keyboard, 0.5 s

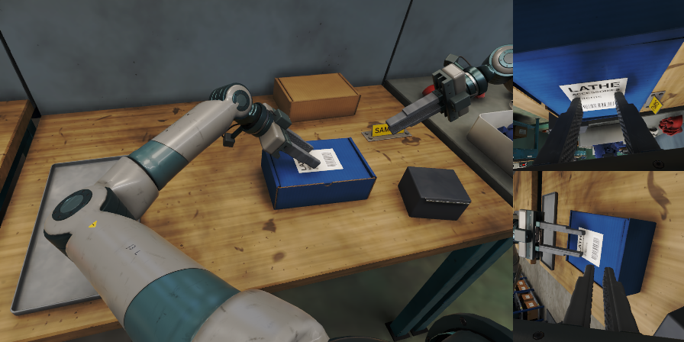R 357 441 645, -81 57 -15, 56 82 10, 13. L 161 515 608, 76 63 16, -20 -1 98, 44. Base. Camera 612, 4 69 73, 100 -5 0

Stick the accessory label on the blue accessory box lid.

L> a29 r16 s5
